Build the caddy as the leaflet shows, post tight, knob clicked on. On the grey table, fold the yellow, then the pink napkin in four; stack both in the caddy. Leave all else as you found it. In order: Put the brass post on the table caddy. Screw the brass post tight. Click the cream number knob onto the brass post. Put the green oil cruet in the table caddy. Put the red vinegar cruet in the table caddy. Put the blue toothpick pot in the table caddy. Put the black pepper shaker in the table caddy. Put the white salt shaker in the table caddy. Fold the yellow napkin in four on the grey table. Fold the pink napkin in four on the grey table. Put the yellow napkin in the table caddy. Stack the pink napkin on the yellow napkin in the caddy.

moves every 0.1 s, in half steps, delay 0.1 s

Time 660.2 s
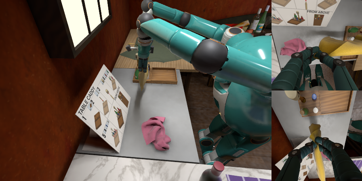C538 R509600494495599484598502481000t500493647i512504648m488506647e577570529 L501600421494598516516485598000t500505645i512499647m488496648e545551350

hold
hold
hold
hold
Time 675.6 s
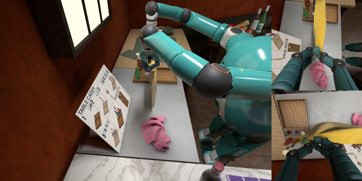C538 R517602484500600500489500401000t500491645i512501647m488500647e575564526 L511601425505588546599500490000t500505645i512500646m488496648e544561334

hold
hold
L500500500500502500500
hold
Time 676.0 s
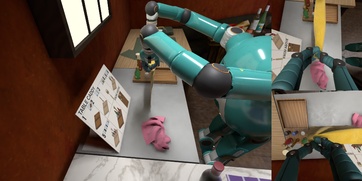C538 R517602484500600500489500401000t500491645i512501647m488500647e575564526 L511601425505588546599500490000t500505645i512500646m488496648e544561334

hold
hold
hold
R504516501 L505516497
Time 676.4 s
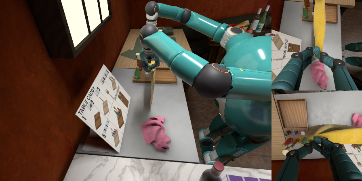C538 R517602484500600500489500401000t500491645i512501647m488500647e575564526 L511601425505588546599500489000t500505645i512500646m488496648e544562335

R509532502 L511532494
R516542503 L515542492
R523542501 L522544493
R537548500 L535550493
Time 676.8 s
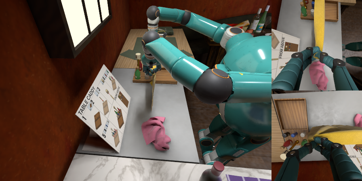C538 R520608485500600500489500401000t500491645i512501647m488500647e577567528 L513608424505588546599500489000t500505645i512500646m488496648e544564332

R548554497 L548556494e509510471
R555558497 L555558492
R559558496 L559558490
R559560496 L559562490
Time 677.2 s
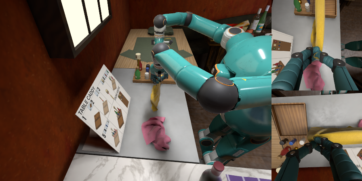C538 R530620484500600500489500401000t500491645i512502647m488500647e583571535 L524620422505588546599500489000t500505645i512500646m488496648e546567326

R559558496 L558560492
R559558496 L558558492
R559558496e528510519 L560558491
R559558496e527508518 L558560492
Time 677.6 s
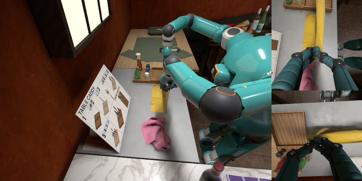C538 R543633482500600500489500401000t500491645i512502647m488500647e589575540 L537633421505588547599500489000t500504645i512500646m488496648e547571322

R556556496500502500500 L555558492
R547548498 L546548492
R533534499 L534532495499498502500
R518518500 L518518497
